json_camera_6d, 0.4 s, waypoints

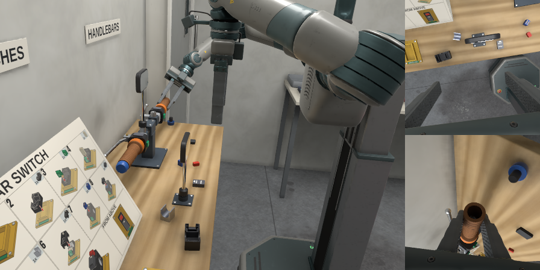R -161 -128 1418, -46 80 -39, 83 54 14, 32. L 39 -63 815, -6 92 39, 11 -38 92, 128. Base. Camera 553, 6 -92 -39
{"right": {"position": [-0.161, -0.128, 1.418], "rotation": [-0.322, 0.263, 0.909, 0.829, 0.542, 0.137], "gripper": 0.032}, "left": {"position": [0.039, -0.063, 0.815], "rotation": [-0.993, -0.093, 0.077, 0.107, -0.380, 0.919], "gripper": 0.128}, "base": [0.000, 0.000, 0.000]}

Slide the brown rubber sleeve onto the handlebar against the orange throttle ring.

{"right": {"position": [-0.165, -0.112, 1.378], "rotation": [-0.323, 0.263, 0.909, 0.829, 0.542, 0.138], "gripper": 0.023}, "left": {"position": [0.039, -0.063, 0.815], "rotation": [-0.993, -0.093, 0.077, 0.107, -0.380, 0.919], "gripper": 0.128}, "base": [0.000, 0.000, 0.000]}
